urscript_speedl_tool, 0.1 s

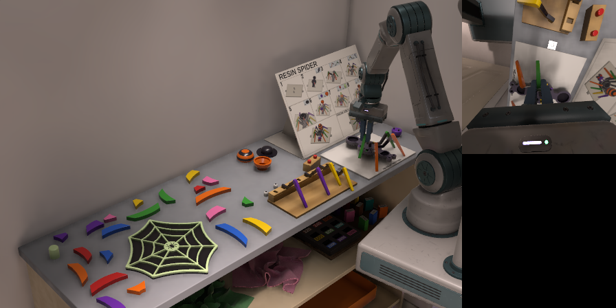R 439 1007 1869, 0 100 -1, -86 1 50, 8. Base. Camera 1108, 0 50 87, 100 0 0

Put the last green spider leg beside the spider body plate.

speedl(in_tool([0.002, 0.007, 0.043, 0.00, 0.00, 0.00]), a=5)
rq_move(255)
set_base([0.000, 0.000, 0.00])
